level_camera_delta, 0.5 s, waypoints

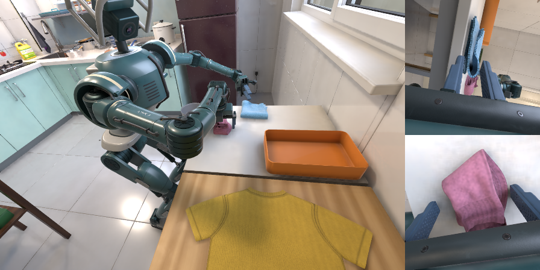R 23 490 674, 1 97 24, 100 1 -9, 110. L 203 479 920, 15 17 -97, -4 -98 -18, 26. Base. Camera 1269, -7 62 78, 99 12 0

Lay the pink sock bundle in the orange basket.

R502500500500500500460 L499500500 B500500500
